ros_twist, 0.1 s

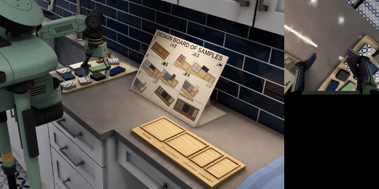R 537 120 1011, 0 0 -100, -57 82 0, 89. Base. Camera -259 -1144 1681, 57 68 -46, 77 -63 3

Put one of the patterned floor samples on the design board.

twist: {linear: {x: -0.003, y: 0.220, z: 0.000}, angular: {x: 0.03, y: -0.05, z: 1.56}}
gripper: {position: 0.074}
cmd_vel: {linear: {x: 0.000, y: 0.000}, angular: {z: 0.00}}
